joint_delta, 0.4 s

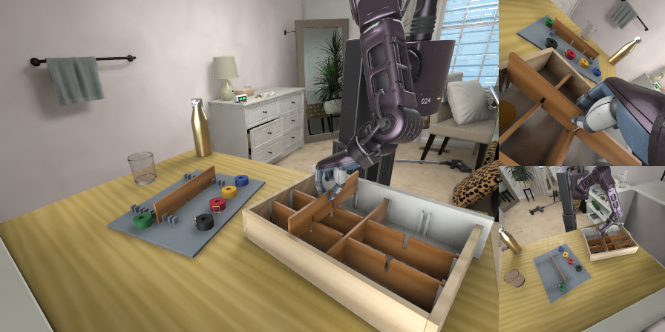R joints -36 134 -26 101 117 -64 160, 250 -517 103, -5 -5 -100, -93 -36 7, 1, tips 13 31 104, 19 45 105, 6 44 105, -9 36 47, -18 35 43. Torso joints 704. Base. Camera 631 -861 391, -85 36 -39, 41 91 -7

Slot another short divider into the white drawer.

R475502508512480526536499t503531483i497486493m498484490r500499500l500500500 B500500500
